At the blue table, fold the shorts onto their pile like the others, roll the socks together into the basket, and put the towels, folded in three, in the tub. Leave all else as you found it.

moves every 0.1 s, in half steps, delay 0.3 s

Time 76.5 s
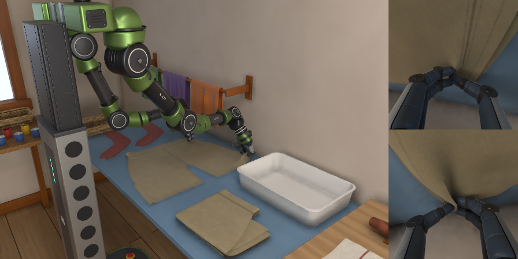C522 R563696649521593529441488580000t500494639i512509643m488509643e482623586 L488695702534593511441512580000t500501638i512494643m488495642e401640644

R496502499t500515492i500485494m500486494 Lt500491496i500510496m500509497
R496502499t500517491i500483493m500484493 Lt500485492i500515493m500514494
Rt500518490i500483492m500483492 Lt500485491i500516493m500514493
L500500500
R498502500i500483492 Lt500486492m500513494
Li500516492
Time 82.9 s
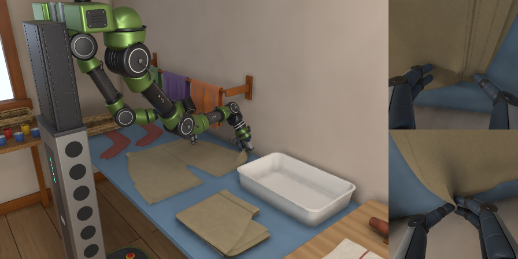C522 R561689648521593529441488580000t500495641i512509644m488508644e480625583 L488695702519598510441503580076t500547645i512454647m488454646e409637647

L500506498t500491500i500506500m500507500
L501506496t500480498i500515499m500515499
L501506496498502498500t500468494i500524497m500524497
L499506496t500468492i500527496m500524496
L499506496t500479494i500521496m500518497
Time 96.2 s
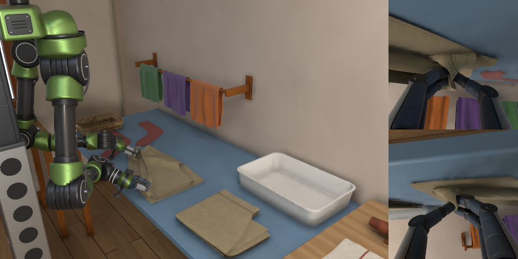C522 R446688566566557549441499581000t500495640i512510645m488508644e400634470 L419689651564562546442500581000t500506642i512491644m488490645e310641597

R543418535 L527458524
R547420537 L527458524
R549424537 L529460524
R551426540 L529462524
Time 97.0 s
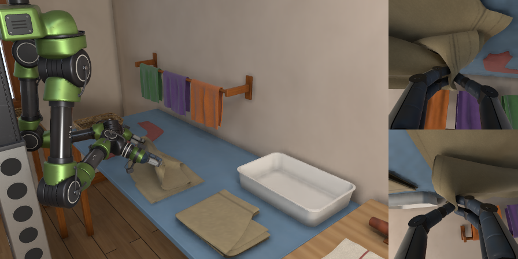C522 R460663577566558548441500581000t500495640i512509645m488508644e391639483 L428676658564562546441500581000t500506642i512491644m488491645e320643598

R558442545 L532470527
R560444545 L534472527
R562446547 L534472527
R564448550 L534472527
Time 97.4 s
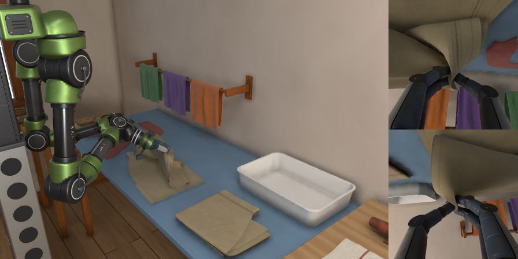C522 R470653584566557548441500581000t500495640i512509645m488508644e393642496 L433671663564562546441500581000t500506642i512491644m488491645e327644599

R566450550 L534474527
R562456547 L532478527
R558460543 L531480525
R547470535 L525482520
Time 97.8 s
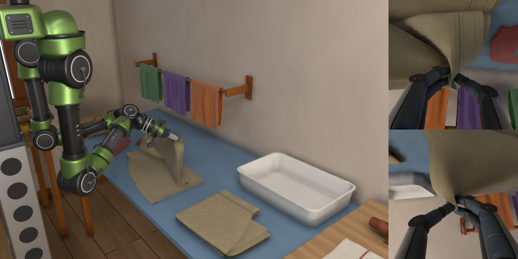C522 R481644593566557548441500581000t500495640i512509645m488508644e399644511 L440666668564562546441500581000t500506642i512491644m488491645e334644601

R536476528 L518486515
R520486515 L511492510
hold
hold
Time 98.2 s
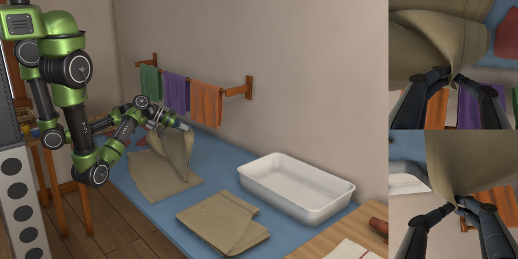C522 R491638601566557548441500581000t500495640i512509645m488508644e405643522 L445663672564562546441500581000t500506642i512491644m488491645e340644603

hold
hold
hold
hold
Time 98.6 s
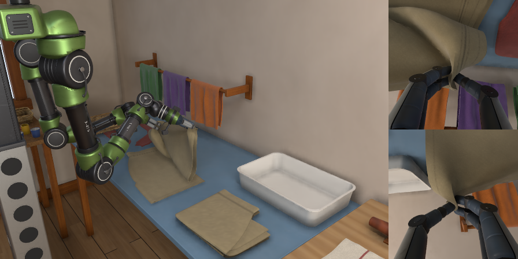C522 R493637602566557548441500581000t500495640i512509645m488508644e406643523 L446663673564562546441500581000t500506642i512491644m488491645e341644604

hold
hold
hold
hold
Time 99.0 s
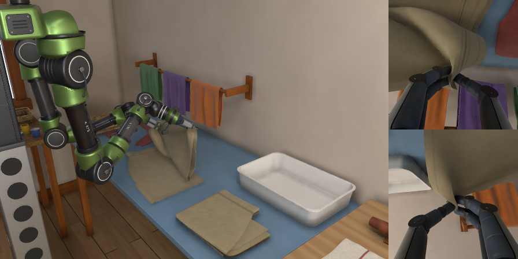C522 R493637602566557548441500581000t500495640i512509645m488508644e406643523 L446663673564562546441500581000t500506642i512491644m488491645e341644604

hold
hold
hold
hold
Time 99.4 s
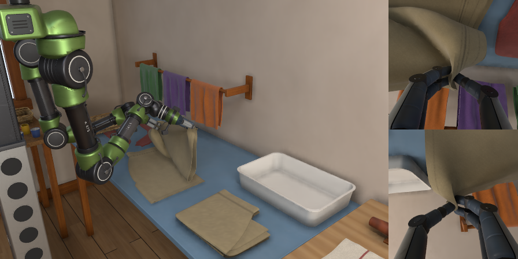C522 R493637602566557548441500581000t500495640i512509645m488508644e406643523 L446663673564562546441500581000t500506642i512491644m488491645e341644604

hold
hold
hold
hold
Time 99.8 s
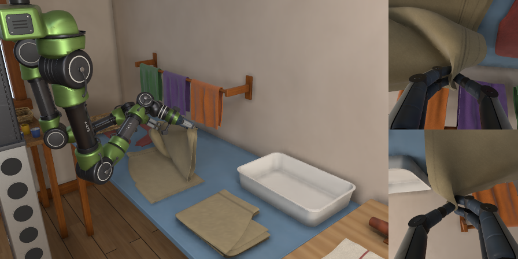C522 R493637602566557548441500581000t500495640i512509645m488508644e406643523 L446663673564562546441500581000t500506642i512491644m488491645e341644604

hold
R500496498
R504488503 L500496500500500498500
R511480508 L504496503
R522472515 L509494507
R531470521 L513494510502500498500
R537478526 L515492510
R538488528 L513492510503500496500
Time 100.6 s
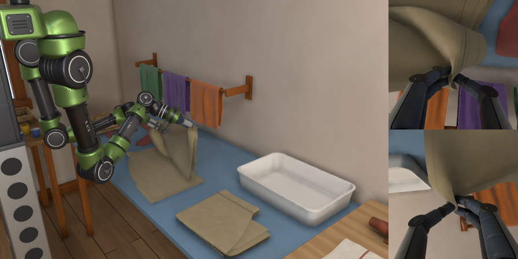C522 R494635603566557548441500581000t500495640i512509645m488508644e407643526 L447662673564561546441500581000t500506642i512491644m488491645e342644604

R538494528 L511492508
R535498525 L509494507
R529498520 L509494505502500498500
R522498515 L507494505
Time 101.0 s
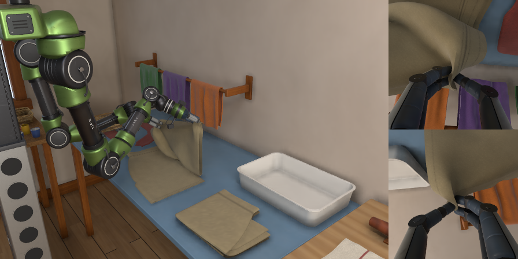C522 R501632608566557548441500581000t500495640i512509645m488508644e412641532 L449661675565560547441500581000t500506642i512491644m488491645e344644605

R513498508
hold
hold
hold
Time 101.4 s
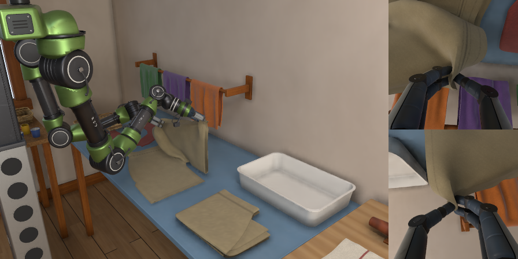C522 R506632612566557548441500581000t500495640i512509645m488508644e415640536 L451660676565559547441500581000t500506642i512491644m488491645e345643606

hold
hold
hold
hold
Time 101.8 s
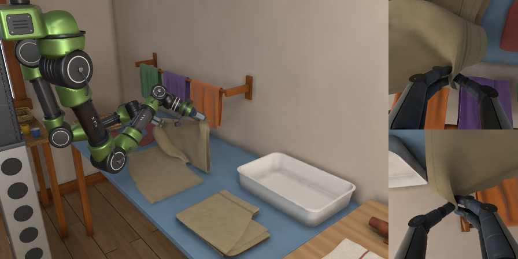C522 R506632612566557548441500581000t500495640i512509645m488508644e415640536 L451660676565559548441500581000t500506642i512491644m488491645e345643606

hold
hold
hold
hold
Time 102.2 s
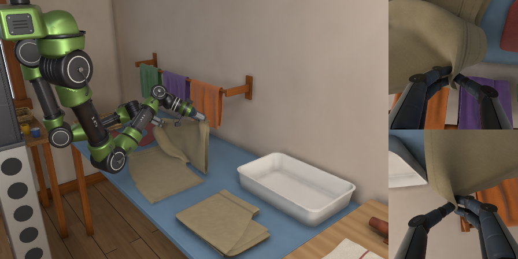C522 R506632612566557548441500581000t500495640i512509645m488508644e415640536 L451660676565559547441500581000t500506642i512491644m488491645e345643606

hold
hold
hold
hold
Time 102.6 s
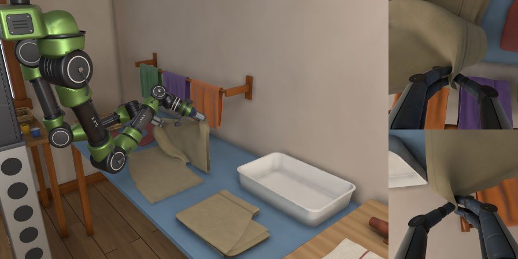C522 R506632612566557548441500581000t500495640i512509645m488508644e415640536 L451660676565559547441500581000t500506642i512491644m488491645e345643606

hold
hold
R489504492 L494502497
R478512485 L489506492500498498500
R464524472 L484510488
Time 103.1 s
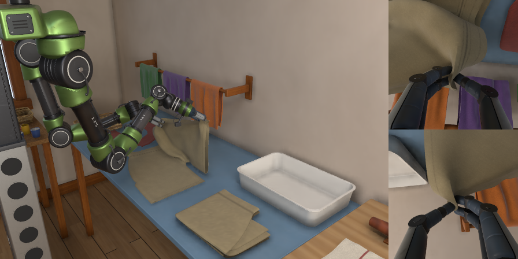C522 R506632612566557548441500581000t500495640i512509645m488508644e415640536 L451660676565559547441500581000t500506642i512491644m488491645e345643606

R455530465 L480514485502500498500
R449536462 L478516485502500498500
R449538462 L478518485
R449542462500500498500 L478518485500500498500
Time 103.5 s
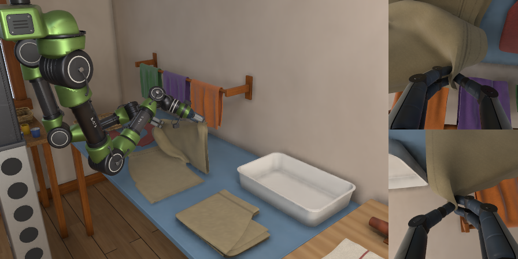C522 R503634609566557548441500581000t500495640i512509645m488508644e411641531 L450662675565558548441500581000t500506642i512491644m488491645e343644604

R451542463 L478518485503500496500
R451544463 L478520485
R451544465502500498500 L480518485
R451544465 L480520485500500498500
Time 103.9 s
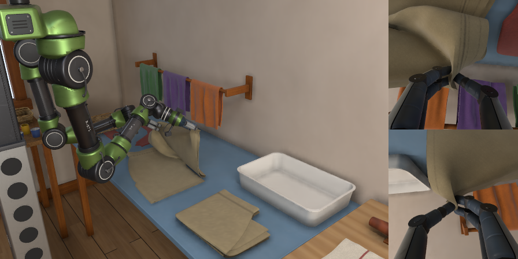C522 R494641603567557548441500581000t500495640i512509645m488508644e404644521 L446665673566557548441500581000t500506642i512491644m488491645e338644603

R451544465 L480520485
R453546465500500498500 L480520485502500498500
R453546465 L480520485502500498500
R453548465502500498500 L482520485503500496500
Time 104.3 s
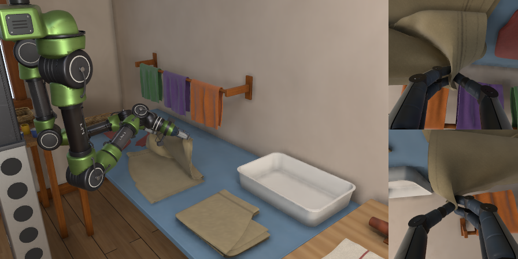C522 R486649597567556549441500581000t500495640i512509645m488508644e398644510 L443669670567556549441500581000t500506642i512491644m488491645e334644601

R453548465502500498500 L480522487
R455548465502498498500 L482522487
R457548465 L482522487502500498500
R456550467502500498500 L482524487
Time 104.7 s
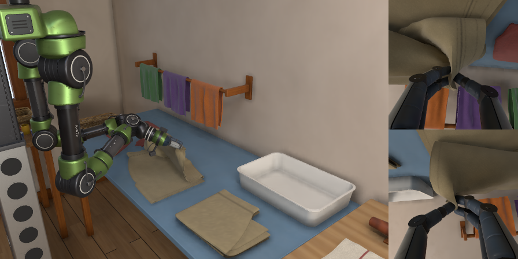C522 R478657591568555549441500581000t500495640i512509645m488508644e393643499 L440672668568554549441500581000t500506642i512491644m488491645e329644600

R456552467503500496500 L482524487503500496500
R454552467 L482524487
R456552467 L482522487
R456552467500500498500 L482522487502500498500
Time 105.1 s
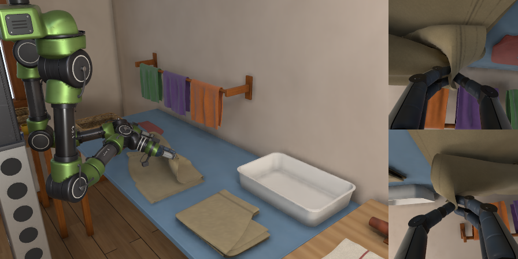C522 R470666585568553550441500581000t500495640i512509645m488508644e391641490 L437676666568553550441500581000t500506642i512491644m488491645e326644599

R458552468502500498500 L481524489
R460552470502500498500 L483524491502500498500
R466546473502500498500 L485522492
R471538478500500498500 L489516494501498496500
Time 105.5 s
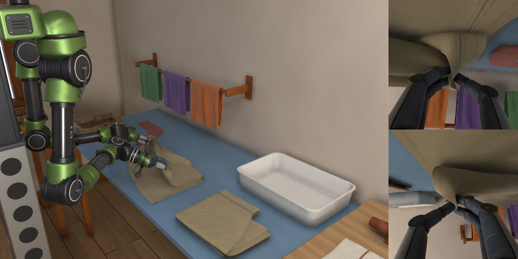C522 R463675580569551550441500581000t500495640i512509645m488508644e392639482 L434680664569552550441500581000t500506642i512491644m488491645e322643598

R478528483 L491512495
R488518488
L496502499500500500500
L498500502
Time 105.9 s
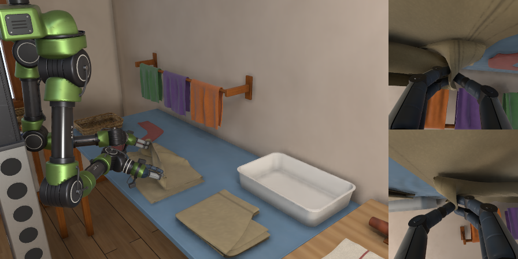C522 R457683576570550551441500581000t500495640i512510645m488508644e394638478 L432684662570550551441500581000t500506642i512491644m488490645e321643598

R499500496
hold
Rt500516491m500485493 Lt500481489i500516492
R497500495t500504498i500493496m500496498 L496498501t500493496i500505497m500506497
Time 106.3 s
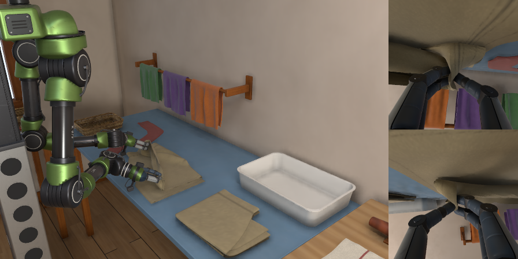C522 R456684575570550551441499581000t500495640i512510645m488508644e394638478 L431685662570550551441500581000t500506642i512491644m488490645e320643598

Rt500480504i500515501m500518502 L494498501t500518503i500483502m500484502
R495500493t500463505i500527502m500532503 L492498499t500533504i500472503m500469502
R495498493t500460504i500531501m500535503 Lt500537503i500468502m500469501
R495498495t500474501m500524501 L494498497t500526501i500476500m500477500
R495498495t500490500m500511500 L494498497t500512500i500488500m500490500
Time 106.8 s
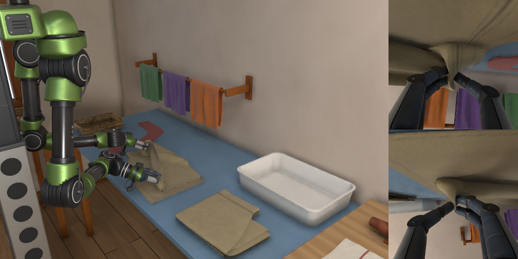C522 R456685575570550551441500581022t500481644i512520646m488520646e394637477 L431685662570550551441500581023t500519644i512480646m488479646e320643597

L492500497i500495500
R495498495 L490500497i500499500m500499500
R487498490 L485498492
R479496481 L476496486
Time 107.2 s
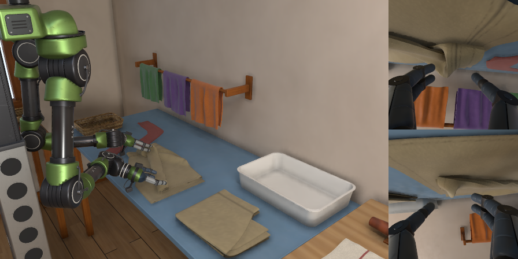C522 R455685574570550551441500581070t500456645i512543647m488543647e395637476 L430685662570550551441500581070t500544646i512457647m488457647e319643597

R470494471 L464494481
R465490465 L455490477
R464488467 L453488475
R468484469500500502500 L455486475
